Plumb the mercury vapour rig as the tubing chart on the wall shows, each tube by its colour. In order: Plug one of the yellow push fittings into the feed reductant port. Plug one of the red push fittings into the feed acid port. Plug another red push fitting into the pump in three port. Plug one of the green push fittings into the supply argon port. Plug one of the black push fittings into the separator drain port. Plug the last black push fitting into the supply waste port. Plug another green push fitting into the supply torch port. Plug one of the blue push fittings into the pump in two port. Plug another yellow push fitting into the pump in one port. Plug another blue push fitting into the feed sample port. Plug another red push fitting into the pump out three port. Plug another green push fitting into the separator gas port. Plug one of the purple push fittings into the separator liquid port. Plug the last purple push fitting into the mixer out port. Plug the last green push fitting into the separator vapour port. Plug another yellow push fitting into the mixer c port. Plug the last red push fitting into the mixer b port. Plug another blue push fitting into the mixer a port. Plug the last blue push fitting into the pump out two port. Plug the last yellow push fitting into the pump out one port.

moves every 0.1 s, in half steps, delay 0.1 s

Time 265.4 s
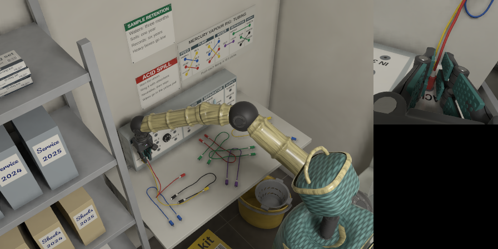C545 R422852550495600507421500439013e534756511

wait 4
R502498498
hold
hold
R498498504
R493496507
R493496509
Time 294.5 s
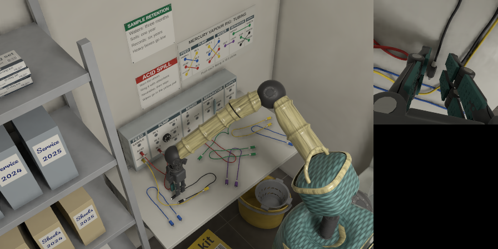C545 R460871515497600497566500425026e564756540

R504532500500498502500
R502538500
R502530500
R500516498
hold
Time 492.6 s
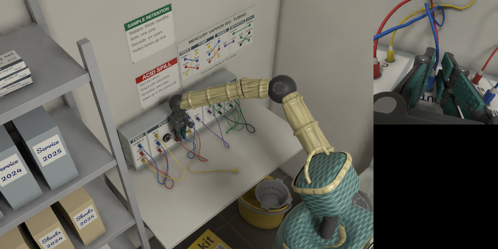C545 R464852583495600506421500439013e576755546

hold
R498496502
R502498496
R505498494
hold
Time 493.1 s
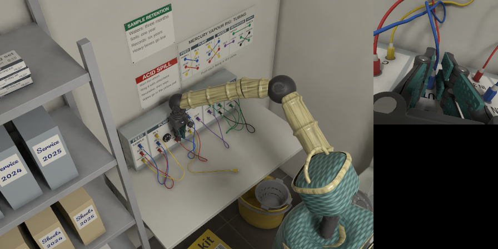C545 R463852583494600507421500439013e576755546

R503498494
R503498494500500500500
hold
R503498494500500500512
hold
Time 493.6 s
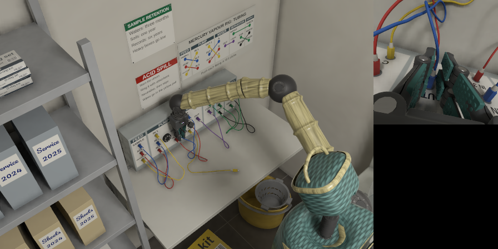C545 R464852583493599508421500439014e576754546

hold
hold
hold
hold
hold
R509476489
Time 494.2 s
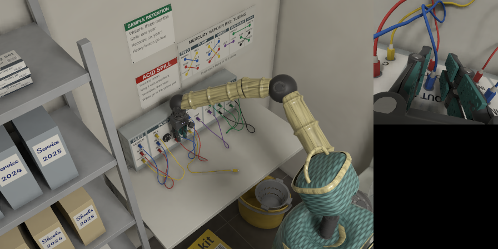C545 R464852583493599508421500439026e576754546

R518458476500502500500
R531454465500516500500e531456485
R538468459498530498500e530456483
R537482465498536498500e522460480
R533490471498538498500e516464477
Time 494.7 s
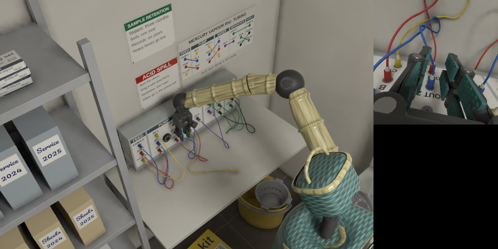C545 R469844577494599508416500445026e582746543

R531494473498540498500e510468479
R530496475498540498500
R530500475498538498500
R528504476498538500500
R528508476498538500500
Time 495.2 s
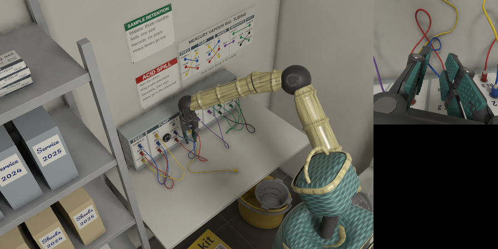C545 R478842569498600508402500482026e586736537

R530510479498538498500e506478482
R530514477498540498500e506480482
R530516479498540500500e504480482
R528520480498538500500e500482482
R530524481498538500500e498484482
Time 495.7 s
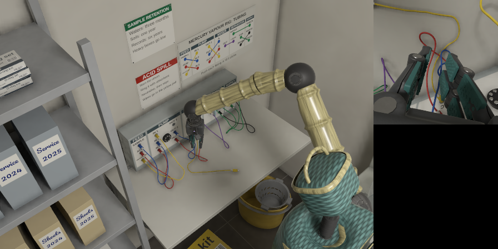C545 R486846563501600507402500518026e587730531

R530524481500538500500e498484482
R530524481500538500500
R532524483498538500500
R531526485498538500500
R531526485500538500500
